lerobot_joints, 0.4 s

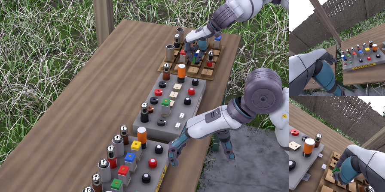R joints 144 69 -102 120 -117 81 -105, 721 -359 68, 0 0 -100, 92 -39 0, 0, tips 21 43 152, 24 71 154, 9 54 90. L joints 135 63 -63 84 78 -91 18, 799 495 309, 0 0 -100, -100 0 0, 119, tips 22 14 152, 30 -130 154, 6 -130 154. Torso joints 282. Base. Camera 935 1224 1062, 1 -79 -61, -100 0 -2
{"right_j1.pos": 144.5, "right_j2.pos": 69.2, "right_j3.pos": -101.9, "right_j4.pos": 119.5, "right_j5.pos": -117.4, "right_j6.pos": 81.0, "right_j7.pos": -104.5, "right_grip.pos": 0, "right_thumb_x.pos": 21.2, "right_thumb_y.pos": 43.1, "right_thumb_z.pos": 152.5, "right_index_x.pos": 24.4, "right_index_y.pos": 70.5, "right_index_z.pos": 154.2, "right_middle_x.pos": 8.5, "right_middle_y.pos": 53.7, "right_middle_z.pos": 90.4, "left_j1.pos": 135.2, "left_j2.pos": 62.9, "left_j3.pos": -62.6, "left_j4.pos": 84.3, "left_j5.pos": 77.5, "left_j6.pos": -91.0, "left_j7.pos": 18.4, "left_grip.pos": 100, "left_thumb_x.pos": 21.5, "left_thumb_y.pos": 13.7, "left_thumb_z.pos": 151.9, "left_index_x.pos": 29.9, "left_index_y.pos": -129.6, "left_index_z.pos": 153.6, "left_middle_x.pos": 5.8, "left_middle_y.pos": -130.1, "left_middle_z.pos": 154.5, "t1.pos": 281.6, "forward.pos": 0.0, "left.pos": 0.0, "turn_left.pos": 0.0}

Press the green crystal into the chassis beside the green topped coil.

{"right_j1.pos": 148.3, "right_j2.pos": 60.6, "right_j3.pos": -99.4, "right_j4.pos": 117.1, "right_j5.pos": -112.1, "right_j6.pos": 86.9, "right_j7.pos": -101.0, "right_grip.pos": 0, "right_thumb_x.pos": 23.2, "right_thumb_y.pos": 56.9, "right_thumb_z.pos": 148.8, "right_index_x.pos": 26.4, "right_index_y.pos": 57.6, "right_index_z.pos": 149.8, "right_middle_x.pos": 8.6, "right_middle_y.pos": 53.7, "right_middle_z.pos": 84.1, "left_j1.pos": 135.2, "left_j2.pos": 62.8, "left_j3.pos": -62.6, "left_j4.pos": 84.3, "left_j5.pos": 77.5, "left_j6.pos": -91.0, "left_j7.pos": 18.4, "left_grip.pos": 100, "left_thumb_x.pos": 21.5, "left_thumb_y.pos": 13.7, "left_thumb_z.pos": 151.9, "left_index_x.pos": 29.9, "left_index_y.pos": -129.6, "left_index_z.pos": 153.6, "left_middle_x.pos": 5.8, "left_middle_y.pos": -130.1, "left_middle_z.pos": 154.5, "t1.pos": 281.6, "forward.pos": 0.0, "left.pos": -0.1, "turn_left.pos": 0.0}
